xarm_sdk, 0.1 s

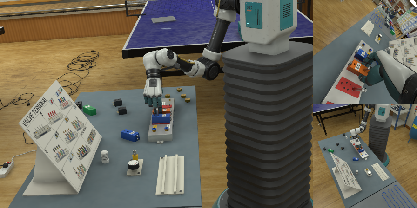R 467 -208 65, 1 0 -100, 71 70 1, 28, tips 16 24 124, 24 67 126, 6 67 125, -10 43 56, -22 42 51. Base. Camera 1618 1171 795, -59 -72 -36, -75 66 -9
arm.set_servo_cartesian([467.4, -208.2, 64.6, 179.4, 0.3, 134.7])
arm.set_gripper_position(250)
arm.move_thumb(15.5, 24.1, 124.4)
arm.move_index(24.4, 67.3, 125.6)
arm.move_middle(6.5, 67.4, 125.3)
arm.move_ring(-9.8, 42.9, 56.2)
arm.move_little(-21.8, 42.1, 51.0)
base.move(0.0, 0.0, 0.0)

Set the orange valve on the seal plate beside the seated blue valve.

arm.set_servo_cartesian([467.3, -208.5, 64.1, 179.4, 0.3, 134.7])
arm.set_gripper_position(369)
arm.move_thumb(15.5, 17.5, 124.4)
arm.move_index(24.4, 74.8, 125.7)
arm.move_middle(6.5, 76.0, 125.3)
arm.move_ring(-9.8, 41.4, 59.2)
arm.move_little(-21.3, 40.6, 54.0)
